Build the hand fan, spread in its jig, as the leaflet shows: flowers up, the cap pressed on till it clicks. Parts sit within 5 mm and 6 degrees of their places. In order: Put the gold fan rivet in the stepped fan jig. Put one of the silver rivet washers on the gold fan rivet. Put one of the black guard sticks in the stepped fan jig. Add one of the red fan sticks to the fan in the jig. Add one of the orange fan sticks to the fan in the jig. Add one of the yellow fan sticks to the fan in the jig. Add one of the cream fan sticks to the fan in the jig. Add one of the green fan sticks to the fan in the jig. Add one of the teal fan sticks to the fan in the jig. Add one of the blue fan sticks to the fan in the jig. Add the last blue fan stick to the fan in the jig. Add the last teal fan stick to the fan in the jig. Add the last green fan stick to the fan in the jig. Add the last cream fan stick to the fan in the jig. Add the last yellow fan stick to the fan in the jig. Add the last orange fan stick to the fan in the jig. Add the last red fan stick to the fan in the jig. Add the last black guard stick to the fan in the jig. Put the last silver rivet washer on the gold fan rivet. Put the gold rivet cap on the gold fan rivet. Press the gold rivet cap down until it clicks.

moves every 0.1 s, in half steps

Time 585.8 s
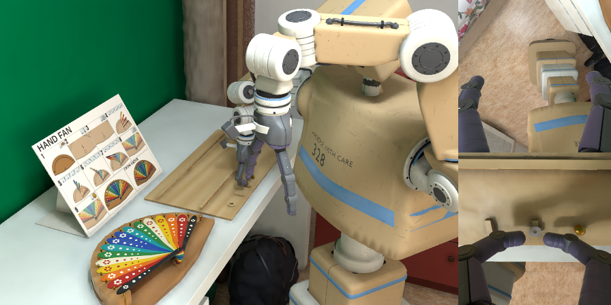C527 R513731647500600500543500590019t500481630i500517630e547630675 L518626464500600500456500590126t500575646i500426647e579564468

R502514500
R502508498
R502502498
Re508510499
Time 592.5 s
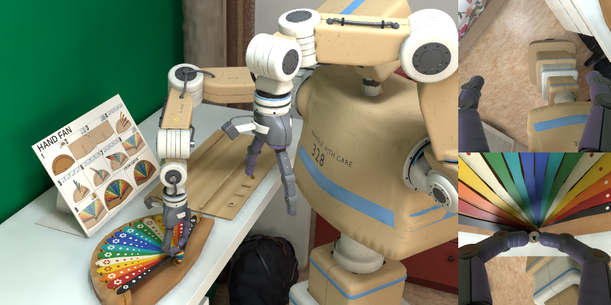C527 R466723548500600500544500590012t500485630i500514630e473628594 L518626464500600500456500590126t500575646i500426647e580563468

hold
Ri500502500
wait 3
R502494500
R502490500
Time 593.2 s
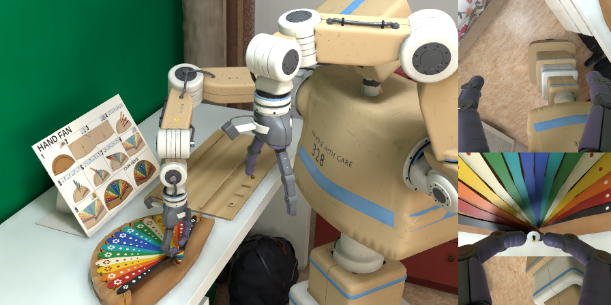C527 R466723548500600500544500590019t500482630i500517630e473628594 L518626464500600500456500590126t500575646i500426647e580563468

R505482505
R511476516
R518472536
R530476562
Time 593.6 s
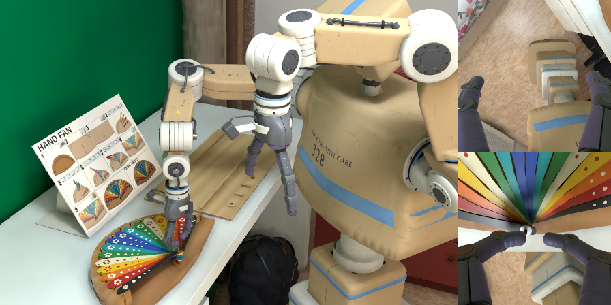C527 R468718551500600500544500590019t500482630i500517630e473625599 L518626464500600500456500590126t500575646i500426647e580563468

R543484589
R552492610e510490603
R556496623
R557498626
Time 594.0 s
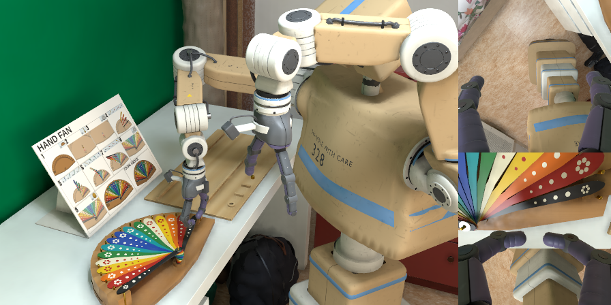C527 R478716574499600499544501590019t500482630i500517630e475623621 L518626464500600500456500590126t500575646i500426647e580563468

R553500627
R544500631
R534502630
R530508633
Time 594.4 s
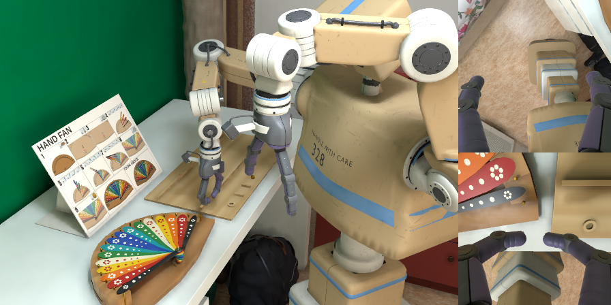C527 R487717601499600499544501590019t500482630i500517630e490627650 L518626464500600500456500590126t500575646i500426647e580563468

R530512629
R541514627502498500500
R554516623e651526575
R563514616e646500550
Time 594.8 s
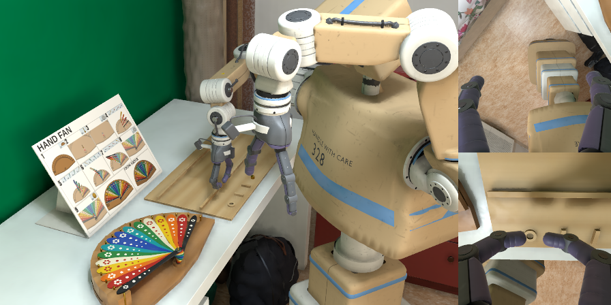C527 R496721628500600498543502590019t500482630i500517630e521635671 L518626464500600500456500590126t500575646i500426647e580563468

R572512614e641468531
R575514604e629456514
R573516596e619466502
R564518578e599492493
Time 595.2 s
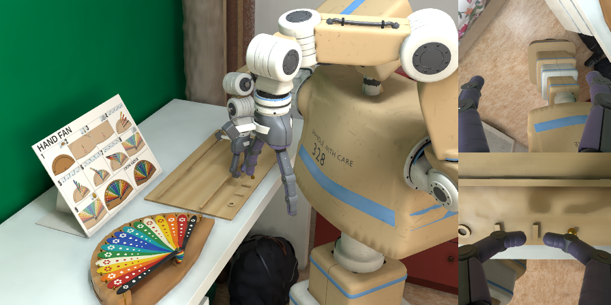C527 R511724651500600499543501590019t500482630i500517630e550628675 L518626464500600500456500590126t500575646i500426647e579563468

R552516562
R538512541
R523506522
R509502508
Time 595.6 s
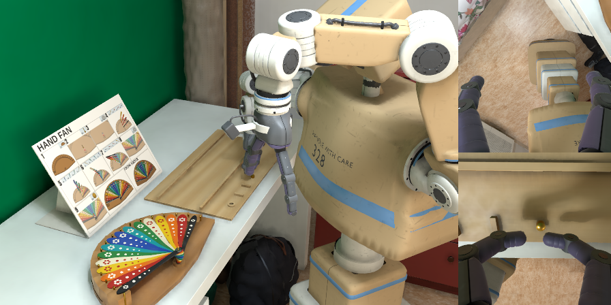C527 R519728660500600499543501590019t500482630i500517630e562628674 L518626464500600500456500590126t500575646i500426647e579564469

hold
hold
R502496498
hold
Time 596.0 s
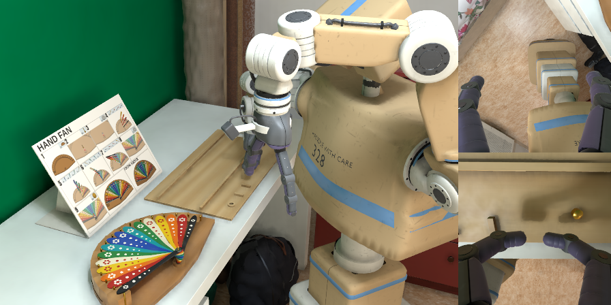C527 R519728661500600500543500590019t500482630i500517630e562628674 L518626464500600500456500590126t500575646i500426647e579564469

hold
hold
R503498505
R502498513
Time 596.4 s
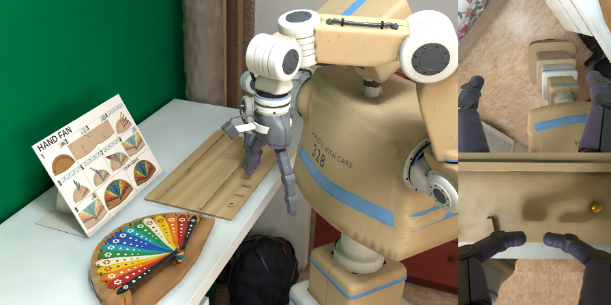C527 R519728661500600500543500590019t500482630i500517630e562628674 L518626464500600500456500590126t500575646i500426647e579564469

R502496523
R503496531
R505496539
R504496547
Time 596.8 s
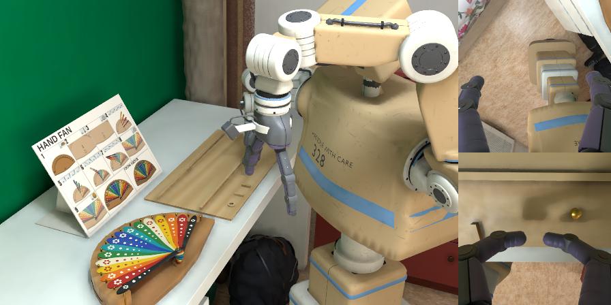C527 R519728669500600499543501590019t500482630i500517630e563627673 L518626464500600500456500590126t500575646i500426647e579564469

R503496551e502498500
R506498550e502502500
R505498543e502502500
R504496535
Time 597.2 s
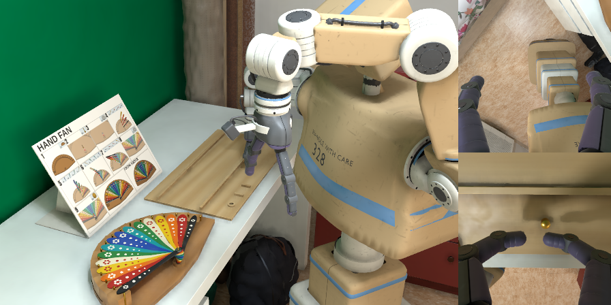C527 R520728679500600499543501590019t500482630i500517630e564627673 L518626464500600500456500590126t500575646i500426647e579564468

R504496525
R502498514e489490502
R503498507
R502496502
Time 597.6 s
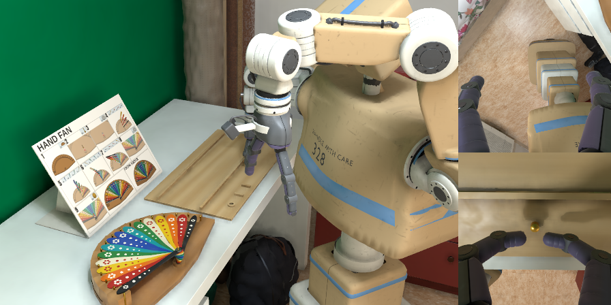C527 R520728682500600499543501590019t500482630i500517630e562625673 L518626464500600500456500590126t500575646i500426647e579563468

hold
hold
R504502499502500500500
R504508499
R502514498
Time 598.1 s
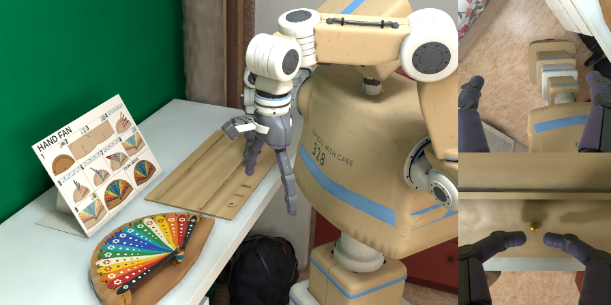C527 R520729682500600500543500590019t500482630i500517630e562625673 L518626464500600500456500590126t500575646i500426647e579563468

R502518498
R502520498
R502520500
R502516500
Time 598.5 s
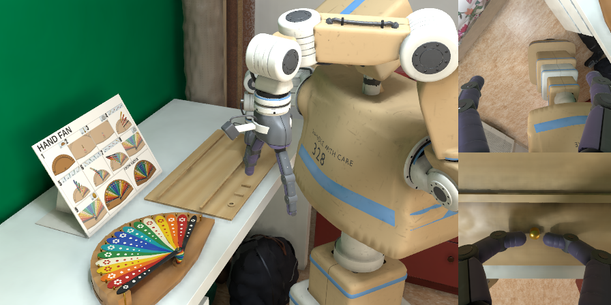C527 R520734682500600500543500590019t500482630i500517630e561628674 L518626464500600500456500590126t500575646i500426647e579563468

R502510498
R502502498
hold
hold
Rt500505500i500495500
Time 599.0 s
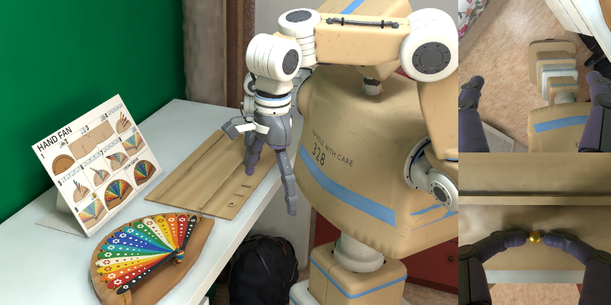C527 R520735682500600500543500590019t500482630i500517630e561629674 L518626464500600500456500590126t500575646i500426647e579563468

hold
Rt500505500
Rt500503500i500495500
Rt500499500i500498499
